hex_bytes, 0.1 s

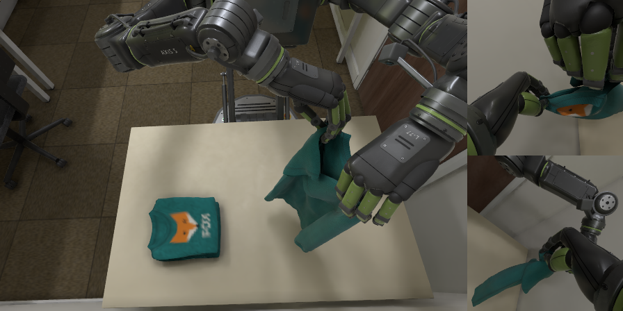R 132 392 242, 25 91 -34, 96 -28 -6, 0, tips 10 52 118, 20 56 125, 2 60 127, -13 52 122, -27 53 109. L 167 391 113, 0 95 -30, 88 15 46, 0, tips 13 -47 121, 22 -58 125, 3 -59 125, -13 -54 122, -28 -55 109. Base. Camera 780, -4 90 44, 100 4 0

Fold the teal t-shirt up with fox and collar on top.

7DF81C79B800800800FFF8008008008008008008008008008008008008008008007E87F27A1800800800FFF800800800800800800800800800800800800800800800800800800
